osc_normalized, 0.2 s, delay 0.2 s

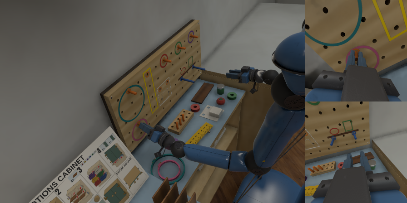R 424 -257 231, 96 -13 -23, -14 -99 -1, 25. L 654 277 205, 99 -12 9, -2 -72 -69, 11. Base. Camera 39 819 1016, 53 -56 -64, -80 -57 -17

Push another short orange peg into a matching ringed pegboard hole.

[0.000, 0.000, 0.000, 0.000, 0.000, 0.000, 0.47, -0.054, 0.002, 0.003, -0.002, -0.002, -0.003, 0.47, 0.005, 0.000, -0.003]
